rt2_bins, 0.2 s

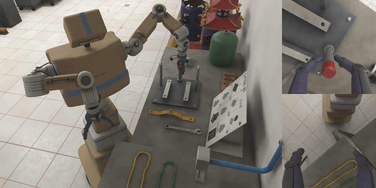R 390 -123 199, 0 0 -100, 0 100 0, 126, tips 0 -74 146, 0 74 147. L 101 604 95, 0 0 -100, -97 26 0, 26, tips 0 21 146, 0 -21 147. Base. Camera 1155 -266 1066, -67 34 -65, 50 87 -6

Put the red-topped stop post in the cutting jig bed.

0 128 128 128 128 128 128 0 128 128 128 128 128 128 128 128 139 128 128 128 175 128 130 128 128 126 128 128 128 128
